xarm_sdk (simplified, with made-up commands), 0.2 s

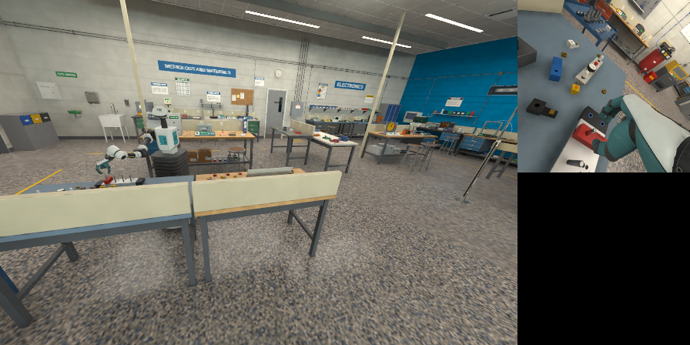R 656 -224 137, -2 -2 -100, 35 -94 1, 38, tips 15 20 124, 24 73 125, 6 73 125, -10 40 66, -21 39 59. Base. Camera 1982 1142 819, -92 -2 -40, -4 100 6
arm.set_servo_cartesian([656.1, -224.3, 136.6, 179.6, 1.5, 20.7])
arm.set_gripper_position(333)
arm.move_thumb(15.2, 20.3, 124.2)
arm.move_index(24.0, 73.0, 125.2)
arm.move_middle(6.2, 72.9, 125.0)
arm.move_ring(-9.7, 40.4, 65.7)
arm.move_little(-21.0, 39.4, 59.4)
base.move(0.0, 0.0, 0.0)

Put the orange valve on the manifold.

arm.set_servo_cartesian([655.8, -223.8, 137.1, 179.6, 1.5, 20.7])
arm.set_gripper_position(338)
arm.move_thumb(15.0, 20.3, 124.2)
arm.move_index(24.0, 72.9, 125.2)
arm.move_middle(6.2, 72.8, 125.1)
arm.move_ring(-9.8, 40.4, 65.7)
arm.move_little(-20.8, 39.4, 59.5)
base.move(1.1, -4.4, 1.3)
